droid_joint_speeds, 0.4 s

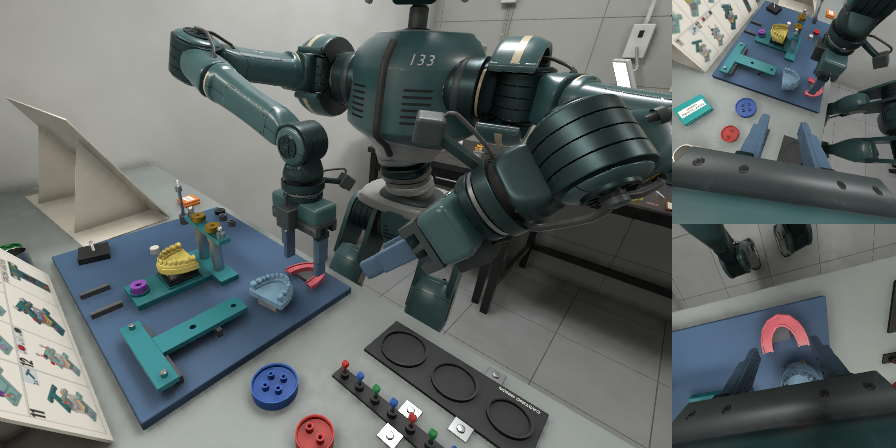R joints 99 13 -111 105 -86 70 97, 376 -2 913, 0 0 -100, 13 99 0, 69. L joints 87 64 -86 99 128 -67 118, 461 197 1041, 0 -71 -71, -100 0 0, 41. Torso joints 412. Base. Camera 759 342 1249, -72 -52 -46, -60 80 3

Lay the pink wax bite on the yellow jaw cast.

[-0.02, -0.01, -0.01, -0.01, -0.01, -0.01, -0.01, 0.37, 0.00, 0.00, 0.00, 0.00, 0.00, 0.00, 0.00, 0.63, 0.000, 0.000, 0.000, 0.000]
